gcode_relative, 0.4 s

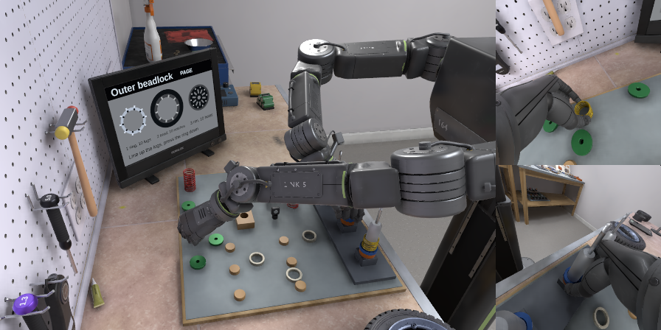R 373 41 68, -31 -10 -95, -36 93 2, 22, tips 12 13 104, 12 58 106, 5 38 54, -8 35 49, -18 34 44. L 715 15 36, 6 -34 -94, -98 -18 0, 16, tips 13 -19 105, 12 -56 106, 5 -37 54, -8 -35 49, -18 -34 44. Base. Camera 717 581 601, -16 -81 -57, -98 18 3

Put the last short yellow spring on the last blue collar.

T1 G91 G1 X30.3 Y-17.4 Z36.3 A-0.2 B0.2 C-9.0 S31.4
T1 M100 (thumb) -0.1 -4.9 0.1
T1 M100 (index) 0.0 9.1 0.1
T1 M100 (middle) 0.0 -1.1 4.9
T1 M100 (ring) 0.0 -0.6 3.2
T2 G91 G1 X-43.7 Y3.0 Z38.4 A0.0 B0.1 C-8.9 S0.2
